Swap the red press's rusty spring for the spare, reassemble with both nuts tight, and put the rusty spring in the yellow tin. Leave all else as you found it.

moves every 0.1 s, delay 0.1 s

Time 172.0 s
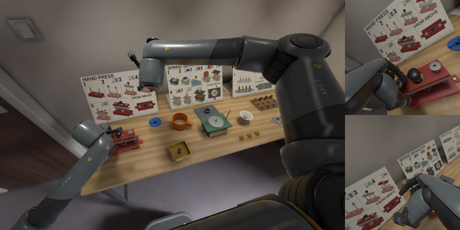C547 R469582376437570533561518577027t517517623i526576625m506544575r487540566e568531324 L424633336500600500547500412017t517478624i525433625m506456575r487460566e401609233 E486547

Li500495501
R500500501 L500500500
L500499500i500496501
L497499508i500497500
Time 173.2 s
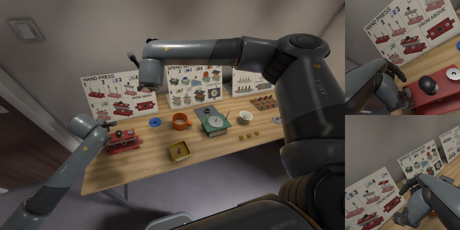C547 R469582376437570533561518577027t517517623i526576625m506544575r487540566e568531325 L415633344500600500546500411027t519486624i526429625m506456575r487460566e398606238 E486547

L502501473t499488499
L511500470t501496499
L513498486t501501500
L514499500500501500500t501503500
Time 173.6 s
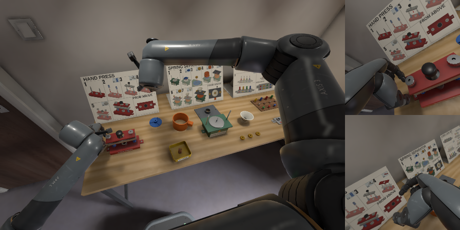C547 R469582376437571533561518577027t517517623i526576625m506544575r487540566e569531324 L415633335500600500545500411016t516474623i526429625m506456575r487460566e398606229 E486547

L518501506i500505499
R502501502 L522500506i499509498
L522500502i499513498
L514499509t500501500i498515498
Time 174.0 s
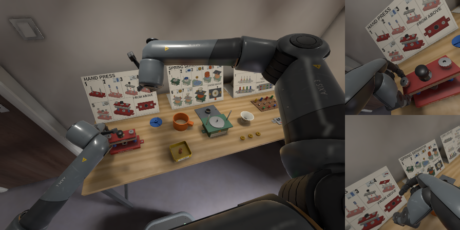C547 R469583376437571533561518577027t517517623i526576625m506544575r487540566e569531323 L421633336500600500545500411023t516477623i527420626m506456575r487460566e401608231 E486547

L498499526500501500500i499512498e500495525
R497499499 L488500529i500501500
L486502514500501499500i500496501
R499501501 L487501500
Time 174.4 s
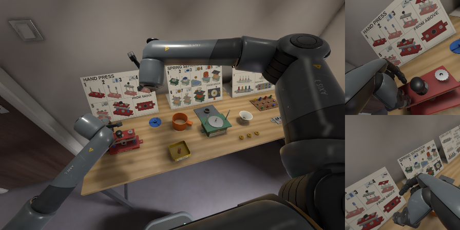C547 R469582376437570533561518577027t517517623i526576625m506544575r487540566e568531324 L421633345499600500544500410016t516478623i525434624m506456575r487460566e400607241 E486547

R500499499 L483499494i500497501
L480500495t496495500
L479501498t494492499
L485501497500501501500t495488499
